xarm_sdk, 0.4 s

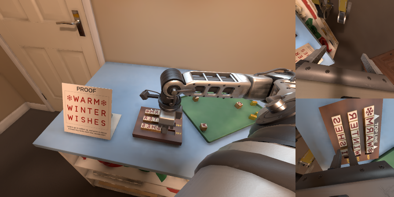R 298 -281 52, 0 0 -100, 66 -75 0, 21. L 283 189 277, 0 0 -100, 0 100 0, 110. Base. Head -37 43. Camera 106 -50 474, 58 -44 -68, -61 -79 0
right.set_servo_cartesian([297.5, -280.9, 51.8, 179.9, 0.1, 41.1])
right.set_gripper_position(162)
left.set_servo_cartesian([283.2, 189.2, 277.0, -179.9, -0.1, 180.0])
left.set_gripper_position(850)
base.move(0.0, 0.0, 0.0)
head.move(-37.4, 43.0)

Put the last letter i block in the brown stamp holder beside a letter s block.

right.set_servo_cartesian([299.5, -279.7, 42.2, 179.9, 0.1, 41.2])
right.set_gripper_position(92)
